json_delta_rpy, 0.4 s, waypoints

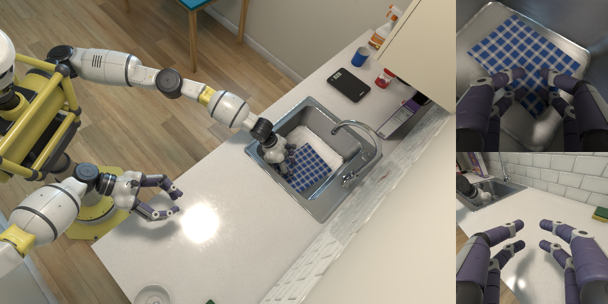R 736 -110 1028, 89 15 -42, 17 -99 0, 37, tips 29 -31 234, 29 31 234, -29 31 234, -29 -31 234. L 1187 333 782, 57 2 -82, 3 -100 0, 34, tips 29 30 235, 29 -30 234, -29 -29 234, -29 29 234. Camera 961 -420 2160, -6 47 -88, 96 28 8

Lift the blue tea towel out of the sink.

{"right": {"position": {"x": 0.4, "y": 0.3, "z": -0.4}, "thumb": {"thumb_x": 0.0, "thumb_y": 0.0, "thumb_z": -0.1}, "index": {"index_x": 0.0, "index_y": 0.1, "index_z": -0.1}, "middle": {"middle_x": 0.0, "middle_y": -0.3, "middle_z": -0.1}, "ring": {"ring_x": 0.0, "ring_y": 0.4, "ring_z": -0.1}}, "left": {"position": {"x": 0.3, "y": 1.0, "z": -2.3}, "grip": 0.03, "thumb": {"thumb_x": 0.0, "thumb_y": -10.8, "thumb_z": -3.6}, "index": {"index_x": 0.0, "index_y": 13.8, "index_z": -4.6}, "middle": {"middle_x": 0.0, "middle_y": 13.1, "middle_z": -4.4}, "ring": {"ring_x": 0.0, "ring_y": -13.3, "ring_z": -4.1}}}
